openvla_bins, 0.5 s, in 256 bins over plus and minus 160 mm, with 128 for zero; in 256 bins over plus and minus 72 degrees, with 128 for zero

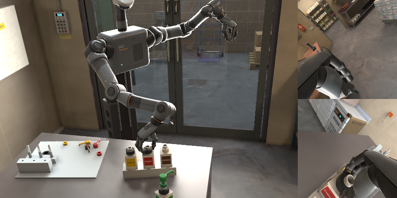R -6 250 1527, 8 90 42, -95 20 -25, 36, tips 12 20 123, 26 72 124, 6 72 124, -14 43 56. L 500 -377 1919, 7 90 44, -87 -16 46, 5, tips 17 -36 124, 24 -57 125, 6 -57 125, -13 -40 67. Base. Camera 1906, -7 -90 -43

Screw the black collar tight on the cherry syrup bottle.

128 128 127 128 128 128 108 118 98 137 130 145 132 128 143 133 128 128 128 128 128 128 128 128 128 13 128 128 128 128 128 128 128 128 128 128 128 128 128 128 128
